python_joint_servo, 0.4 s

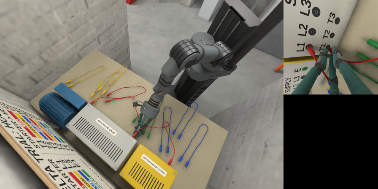R joints -86 73 59 115 -18 -58 -130, 564 394 63, 60 56 -57, 38 -83 -42, 15. Torso joints 822. Base. Camera 586 518 831, -13 -43 -90, -97 25 3
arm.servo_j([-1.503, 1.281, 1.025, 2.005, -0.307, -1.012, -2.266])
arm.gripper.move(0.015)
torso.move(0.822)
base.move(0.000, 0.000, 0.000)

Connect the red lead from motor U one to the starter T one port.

arm.servo_j([-1.506, 1.269, 1.071, 1.948, -0.275, -1.050, -2.261])
arm.gripper.move(0.000)
